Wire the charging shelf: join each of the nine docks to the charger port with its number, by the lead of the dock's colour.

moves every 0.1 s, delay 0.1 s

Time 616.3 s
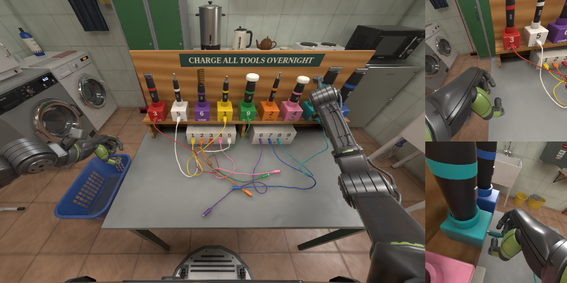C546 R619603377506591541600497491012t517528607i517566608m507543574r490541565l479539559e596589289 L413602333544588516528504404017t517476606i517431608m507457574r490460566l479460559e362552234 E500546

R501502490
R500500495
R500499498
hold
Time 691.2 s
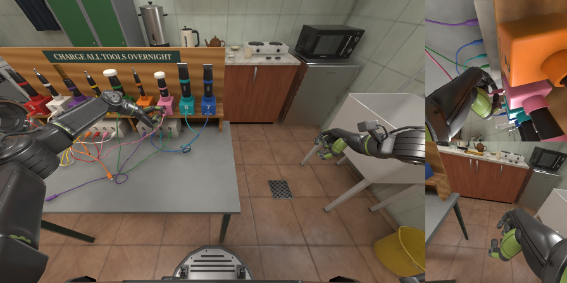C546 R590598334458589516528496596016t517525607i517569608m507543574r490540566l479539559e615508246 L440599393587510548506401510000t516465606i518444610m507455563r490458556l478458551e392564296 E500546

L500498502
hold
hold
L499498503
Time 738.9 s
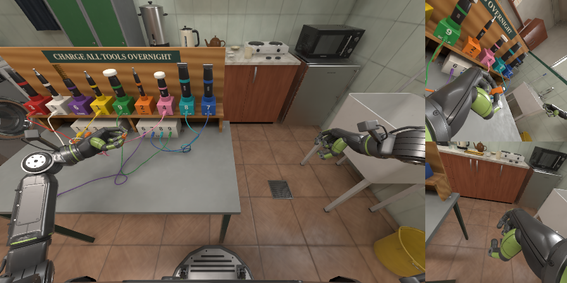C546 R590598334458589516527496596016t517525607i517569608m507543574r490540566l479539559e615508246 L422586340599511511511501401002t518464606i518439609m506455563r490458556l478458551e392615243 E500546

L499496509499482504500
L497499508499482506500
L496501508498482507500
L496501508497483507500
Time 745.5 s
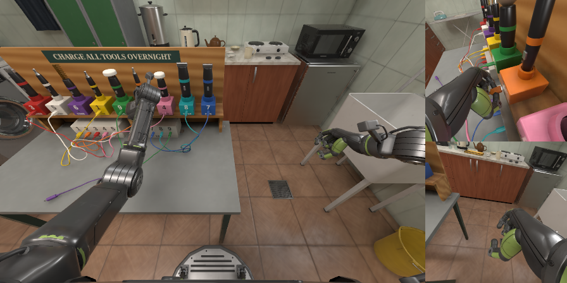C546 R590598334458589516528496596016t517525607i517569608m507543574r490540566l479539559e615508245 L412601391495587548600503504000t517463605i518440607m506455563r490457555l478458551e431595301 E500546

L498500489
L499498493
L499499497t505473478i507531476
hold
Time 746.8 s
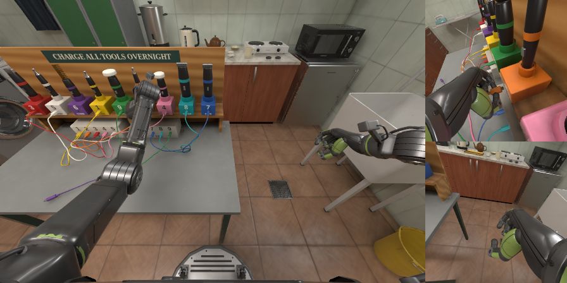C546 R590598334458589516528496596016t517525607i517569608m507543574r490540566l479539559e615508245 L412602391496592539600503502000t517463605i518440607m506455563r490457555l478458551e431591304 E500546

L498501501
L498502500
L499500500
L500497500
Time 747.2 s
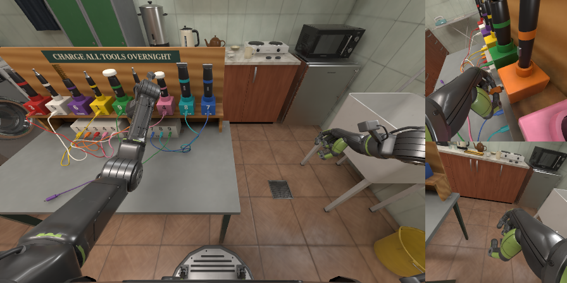C546 R590598334458589516528496596016t517525607i517569608m507543574r490540566l479539559e615508245 L411602392496592538600503501000t517463605i518440607m506455563r490457555l478458551e431590304 E500546

L501495500
L502495500
L502494500
L501495500
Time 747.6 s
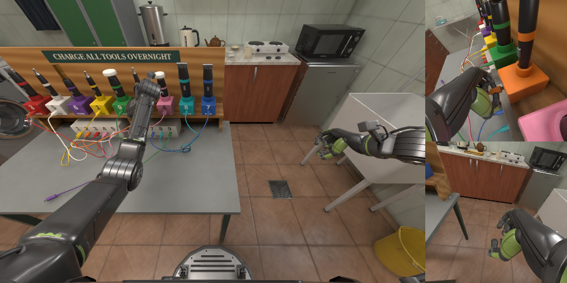C546 R590598334458589516527496596016t517525607i517569608m507543574r490540566l479539559e615508245 L412601392496592538600503502000t517463605i518440607m506455563r490457555l478458551e432590304 E500546

L500497501
L499500501
L499500501501499500500
L499500502501498500500t506473478i507531478
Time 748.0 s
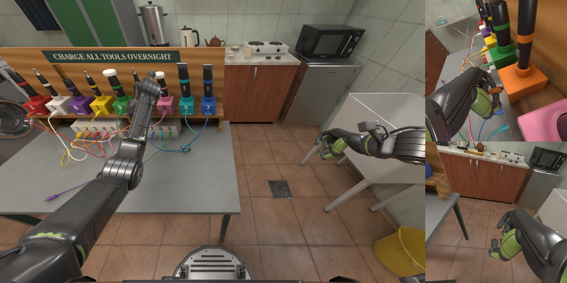C546 R590598334458589516527496596016t517525607i517569608m507543574r490540566l479539559e615508246 L412601393496592538600503502000t517463605i518440607m506455563r490457555l478458551e432590305 E500546

L499500503500498500500
L499500504
hold
hold
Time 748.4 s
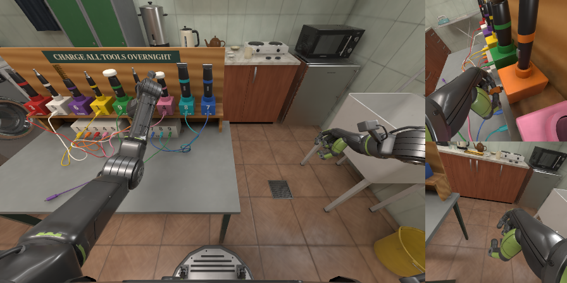C546 R590598334458589516528496596016t517525607i517569608m507543574r490540566l479539559e615508246 L412601393495592538600503504000t516463605i518440607m506455563r490457555l478458551e432589306 E500546

hold
L499499500
L499500498
L499500497500498500500
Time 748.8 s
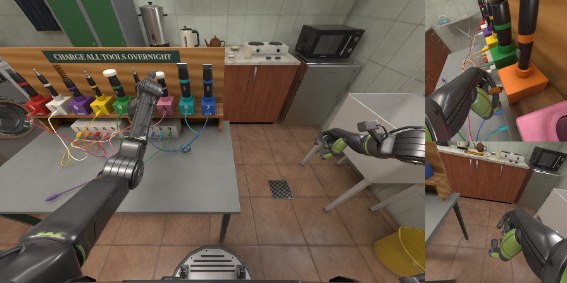C546 R590598334458589516527496596016t517525607i517569608m507543574r490540566l479539559e615508246 L412601393495592539600504504000t517463605i518440607m506455563r490457555l478458551e432590305 E500546

L499500497500496500500
L499502497500497500500
L497504497
L497503499500499500500
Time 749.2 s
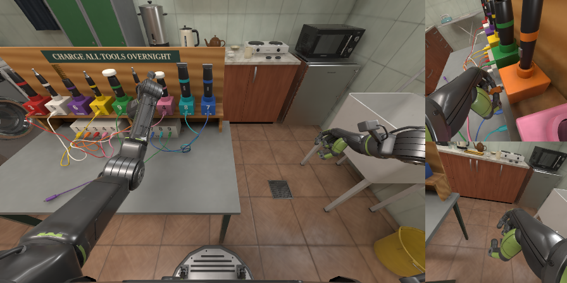C546 R590598334458589516528496596016t517525607i517569608m507543574r490540566l479539559e615508245 L412602392494592539600504508000t517463605i518440608m506455563r490457555l478458551e433590304 E500546

L498500501
L499499502
L500498501
L500498501
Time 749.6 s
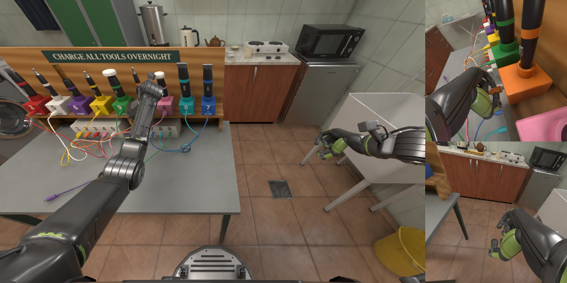C546 R590598334458589516527496596016t517525607i517569608m507543574r490540566l479539559e615508245 L411603392493592539600504509000t517463605i518440607m506455563r490457555l478458551e433589305 E500546

L500498501
hold
L501497501
L501496501
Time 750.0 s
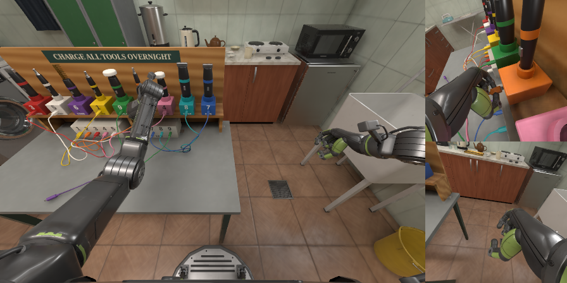C546 R590598334458589516528496596016t517525607i517569608m507543574r490540566l479539559e615508245 L411603393493592538600504509000t517463605i518440608m506455563r490457555l478458551e433589305 E500546

L501496501
L501496501
L501496501
L501495502500500500500
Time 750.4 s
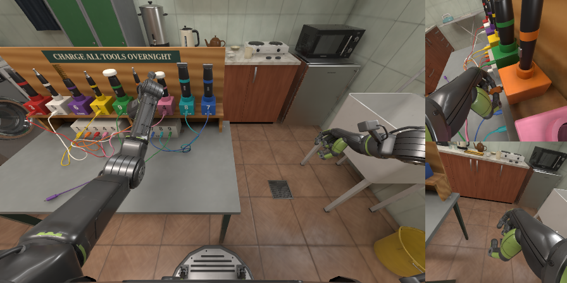C546 R590598334458589516528496596016t517525607i517569608m507543574r490540566l479539559e615508245 L412602393493592538600504509000t517463605i518439608m506455563r490457555l478458551e434588305 E500546

L501495502500499500500
L501496503
L500496504501500500500
hold
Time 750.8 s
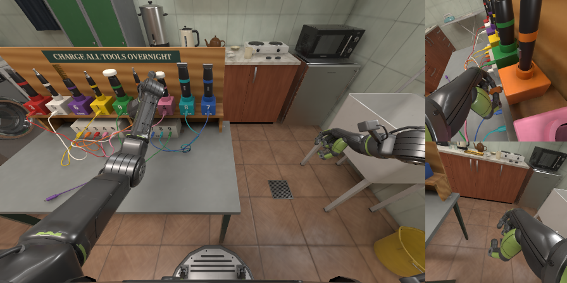C546 R590598334458589516527496596016t517525607i517569608m507543574r490540566l479539559e615508246 L412602393493592537599504510000t517463605i518439608m506455563r490457555l478458551e434587306 E500546

L501496503501500500500
hold
hold
hold
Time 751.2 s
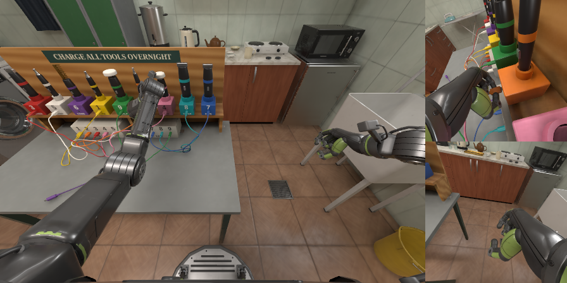C546 R590598334458589516527496596016t517525607i517569608m507543574r490540566l479539559e615508246 L412602393493592538599504511000t517462605i518439608m506455563r490457555l478458551e434587306 E500546

hold
hold
L501497503502500500500
L502497504503499500500
L502497505503499500500
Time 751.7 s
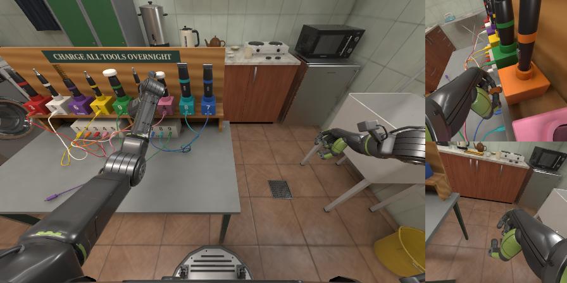C546 R590598334458589516527496596016t517525607i517569608m507543574r490540566l479539559e615508246 L412602394492592539599503512000t516462605i518439608m506455563r490457555l478458551e435587306 E500546

L502497506503499500500
L502497507
L501499508503500500500
L500500508t506474479i508532475
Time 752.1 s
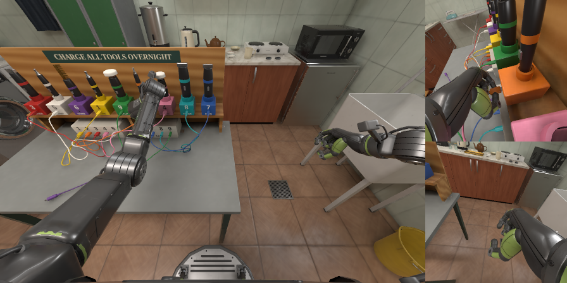C546 R590598334458589516527496596016t517525607i517569608m507543574r490540566l479539559e615508246 L412602395492591541599503514000t515462605i518439608m506455563r490457555l478458551e435587307 E500546

L500501508503501500500
L501500509502500500500
L502500509502499500500
L502499508
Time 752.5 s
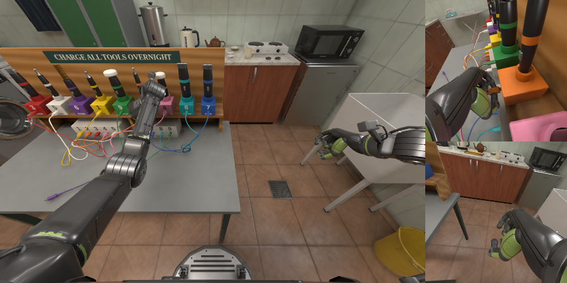C546 R590598334458589516527496596016t517525607i517569608m507543574r490540566l479539559e615508247 L412602396491589544599502516000t512461604i518438608m506455563r490457555l478458551e435587307 E500546

L502498508501503500500
hold
L502499508
hold
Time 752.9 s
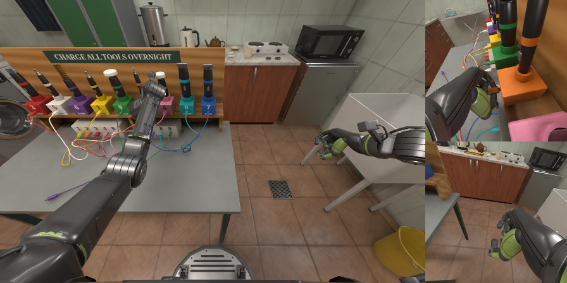C546 R590598334458589516528496596016t517525607i517569608m507543574r490540566l479539559e615508247 L412602396492589545599502514000t511461604i518438608m506455563r490457555l478458551e435588307 E500546

L502499507
hold
hold
L501499505e497497501
L500498502
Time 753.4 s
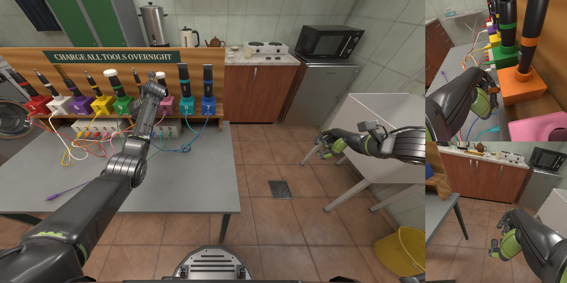C546 R590598334458589516527496596016t517525607i517569608m507543574r490540566l479539559e615508247 L412602396492589545599502514000t511461604i518438608m506455563r490457555l478458551e434588307 E500546

L499498500500502501500
L499498499
L499497499500502500500
L499497499
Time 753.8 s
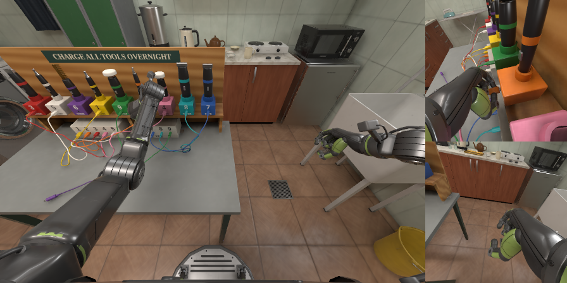C546 R590598334458589516527496596016t517525607i517569608m507543574r490540566l479539559e615508246 L412602394492589545599502513000t513461604i518438608m506455563r490457555l478458551e433589305 E500546

hold
hold
L501496501501499501500
L502495502
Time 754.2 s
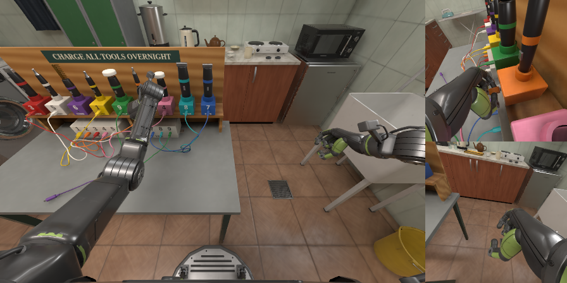C546 R590598334458589516527496596016t517525607i517569608m507543574r490540566l479539559e615508245 L412602394492589545599502513000t513461604i518438608m506455563r490457555l478458551e433589305 E500546

L502494503501499500500
L502495505502499500500
L501496506502499500500
L500497506502499500500
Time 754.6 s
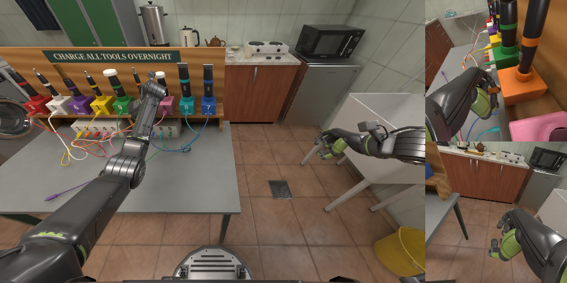C546 R590598334458589516527496596016t517525607i517569608m507543574r490540566l479539559e615508246 L412602395491589546599502515000t512461604i518438608m506455563r490457555l478458551e434588306 E500546

L500499507
L500500508
L501499509502500500500
L502498510502499500500
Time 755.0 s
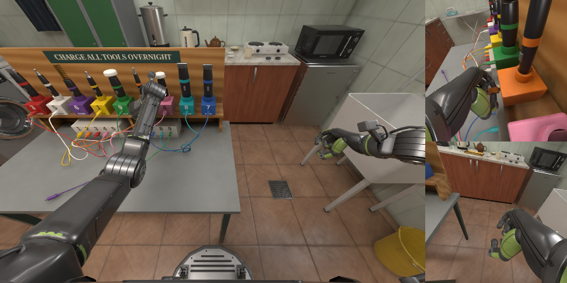C546 R590598334458589516527496596016t517525607i517569608m507543574r490540566l479539559e615508246 L412602397491588547599502516000t511461604i518438608m506455563r490457555l478458551e434588307 E500546

L502496508
L502495507501502501500
L502496506501503501500
hold
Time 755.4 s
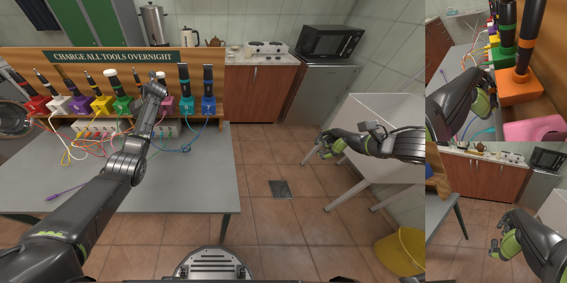C546 R590598334458589516527496596016t517525607i517569608m507543574r490540566l479539559e615508246 L412602398490587548599502516000t511461604i518438608m506455563r490457555l478458551e435587307 E500546

hold
L501497503
L501497501
L500497500500502500500
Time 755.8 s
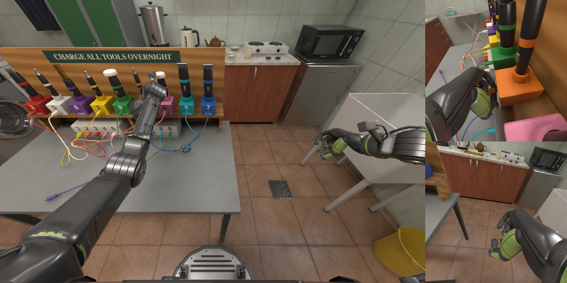C546 R590598334458589516527496596016t517525607i517569608m507543574r490540566l479539559e615508246 L412602397491587548599502516000t512461604i518438608m506455563r490457555l478458551e434588306 E500546

L499496499
L499496499500502500500
hold
hold
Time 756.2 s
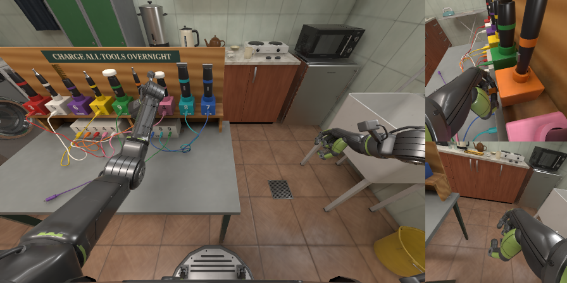C546 R590598334458589516528496596016t517525607i517569608m507543574r490540566l479539559e615508245 L412602396492587548599502513000t512461605i518439608m506455563r490457555l478458551e433589305 E500546

L499497500
hold
hold
hold
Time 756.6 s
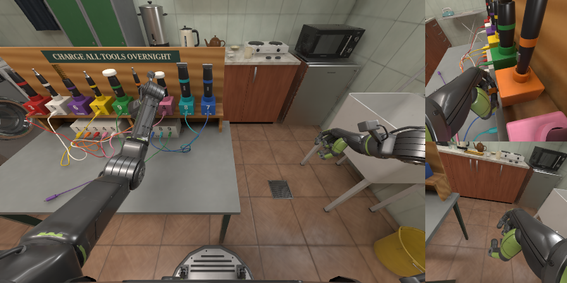C546 R590598334458589516527496596016t517525607i517569608m507543574r490540566l479539559e615508245 L412602396492587548599502513000t512461605i518439608m506455563r490457555l478458551e433589305 E500546

L499498498t508476480i507531477
L500499495t508477482i507530479
L500498486t507479484i506529481
L500497478t507480485i506528482
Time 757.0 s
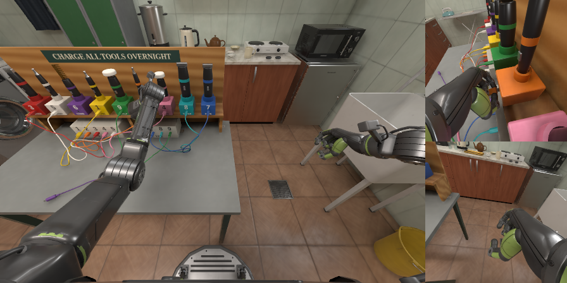C546 R590598333458589516528496596016t517525607i517569608m507543574r490540566l479539559e615508245 L412602393492587548599502513000t513462605i518439608m506455563r490457555l478458551e433592303 E500546

L499498475i505527483
L500498475500501500500t506479485i505525484
L501499474500505500500t506479485
L503500473499509500500
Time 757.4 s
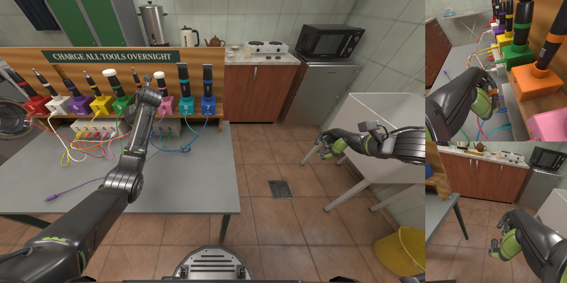C546 R590598334458589516527496596016t517525607i517569608m507543574r490540566l479539559e615508245 L412601383493587549600502509001t514464606i519441608m506455563r490457555l478458551e430601297 E500546

L506500473499513500500i505523485e485520479
L507500473499517500500
L508501472499519500500
L509501472499519500500t505479486
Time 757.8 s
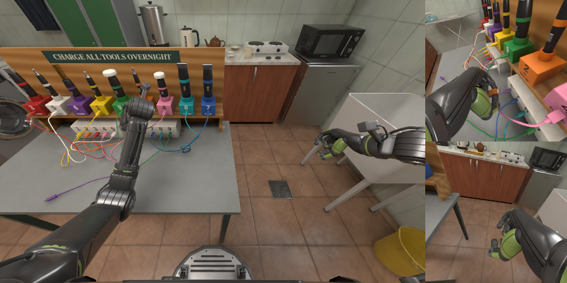C546 R590598334458589516527496596016t517525607i517569608m507543574r490540566l479539559e615508245 L416602371505588548599503485001t514464606i518441608m506455563r490457555l478458551e423610287 E500546

L508500472499519500500
L508500472500519500500
L508501473500519500500
L509501473499519500500
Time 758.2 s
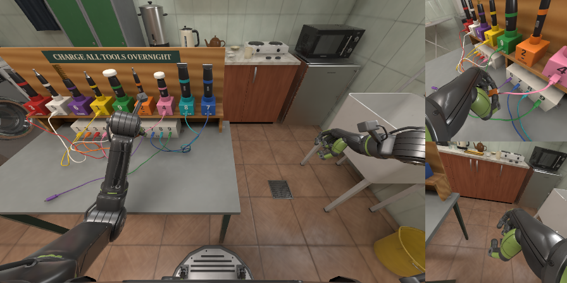C546 R590598334458589516527496596016t517525607i517569608m507543574r490540566l479539559e615508246 L421602359517588544590504457001t513465606i518442608m506455563r490457555l478458551e417616276 E500546

L509501473499519500500e485508477
L508501473499518500500e484507477
L507504475500518500500
L507508479500519500500
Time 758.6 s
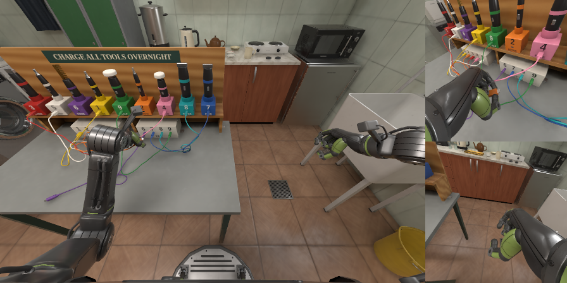C546 R590598334458589516527496596016t517525607i517569608m507543574r490540566l479539559e615508246 L425604348528588537575504434001t513465606i518442608m506455563r490457555l478458551e411620266 E500546

L506513482500519499500
L505516485500519499500
L504518486500519500500
L504518487500519500500
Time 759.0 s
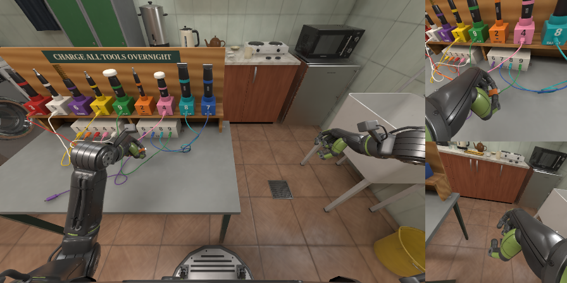C546 R590598334458589516527496596016t517525607i517569608m507543574r490540566l479539559e615508246 L429611340538589527552504415001t513465606i518442608m506455563r490457555l478458551e406622253 E500546

L504518487500518499500t505479485i505522485
L505519487501518499500
L505519487501519500500
L505518487500519500500
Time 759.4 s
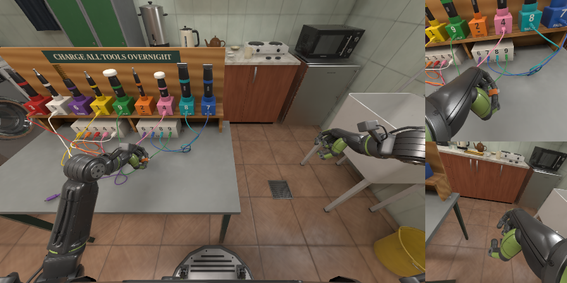C546 R590598334458589516527496596016t517525607i517569608m507543574r490540566l479539559e615508246 L431619335544588516526505403001t512464606i518442608m506455563r490457555l478458551e402622242 E500546

L505517488500517500500
L504516490500515500500
L503515493500511500500
L502515495500508500500
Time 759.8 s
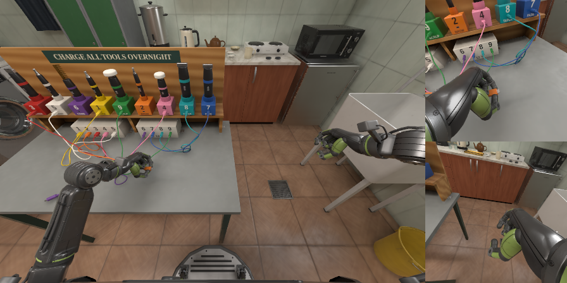C546 R590598334458589516527496596016t517525607i517569608m507543574r490540566l479539559e615508246 L433627330546589505503504400001t512464606i518442608m506455563r490457555l478458551e399620237 E500546

L501515497
L500514498500502500500
L500514499
L500514499
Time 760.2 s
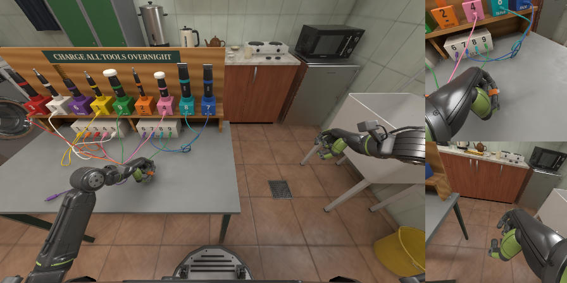C546 R590598334458589516527496596016t517525607i517569608m507543574r490540566l479539559e615508246 L434633329546589503498504400001t512464606i518442608m506455563r490457555l478458551e399621234 E500546

L500514499
L500512499
L500508499
hold
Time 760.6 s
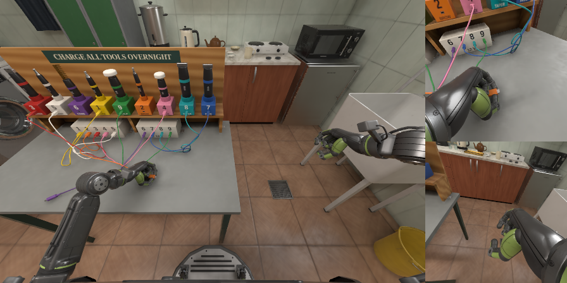C546 R590598334458589516528496596016t517525607i517569608m507543574r490540566l479539559e615508246 L434639329546589503499504400001t512464606i518442608m506455563r490457555l478458551e401622232 E500546

hold
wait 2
L500499500
L500499501
hold
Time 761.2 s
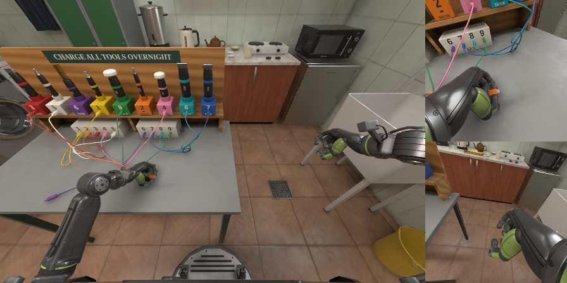C546 R590598334458589516527496596016t517525607i517569608m507543574r490540566l479539559e615508246 L434639329546589503499504400001t512464606i518442608m506455563r490457555l478458551e401622232 E500546

hold
hold
Lt505479485i504522486
hold
L497500501
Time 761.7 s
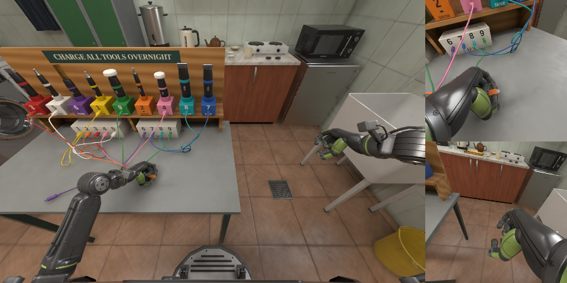C546 R590598334458589516527496596016t517525607i517569608m507543574r490540566l479539559e615508246 L434639329546589503499504400001t512464606i519442608m506455563r490457555l478458551e401622232 E500546

L491500502t506478484
L488500503t504486491i502514493
Lt501497499i500503499
L498500500t501502500i501499500
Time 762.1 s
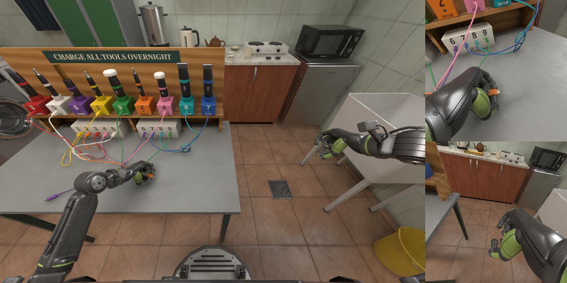C546 R590598334458589516527496596016t517525607i517569608m507543574r490540566l479539559e615508246 L430639330546589503499504400001t511464606i518441609m506455563r490457555l478458551e399621233 E500546

Lt501504500i501497499
Lt501508500i500493499m500500502r500501502l500501501
Lt503511500i498490498m500501506l501503503
Lt505511501i498493499r500501505l500501504
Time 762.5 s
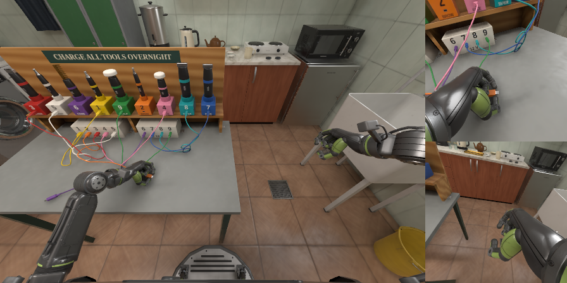C546 R590598334458589516527496596016t517525607i517569608m507543574r490540566l479539559e615508246 L430639330546589503499504400012t512472606i518434608m506456565r490458557l478460552e399621233 E500546

Lt506507501i499497500m500500506r500501504l501501503
Lt504500500m500500506r500501507l501500506
Lt501497500i500501500m500500505r500501505
L498499500t500496500r500501504
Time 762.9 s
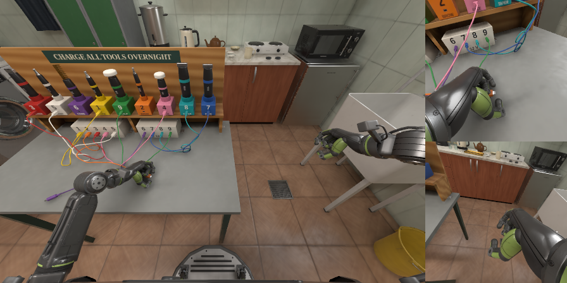C546 R590598334458589516527496596016t517525607i517569608m507543574r490540566l479539559e615508246 L430639330546589503499504400018t518477606i517431608m506456573r490460564l479461558e399621233 E500546

L494499500r500500502
L492499500m500500501l500500501
L491499500
L493500500
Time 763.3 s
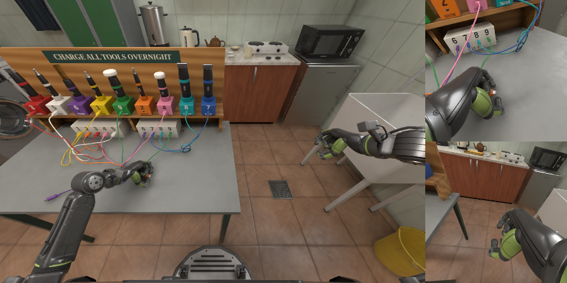C546 R590598334458589516527496596016t517525607i517569608m507543574r490540566l479539559e615508246 L428639330546589503499504400015t517474606i517432608m506456574r490460566l479461560e398620232 E500546

hold
hold
L499494500
L498489500
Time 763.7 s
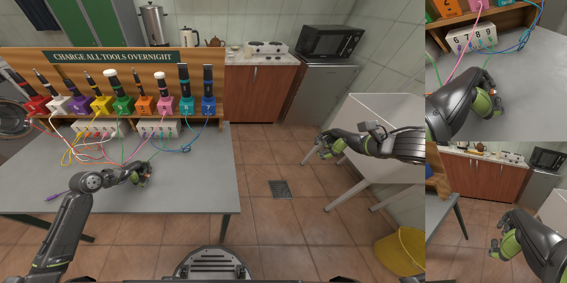C546 R590598334458589516527496596016t517525607i517569608m507543574r490540566l479539559e615508246 L427638330546589503499504400015t517474606i517432608m506456574r490460566l479461560e398620233 E500546

L494490501500503499500
L489493503500507498500
L485495505500509498500
L484496506500509498500
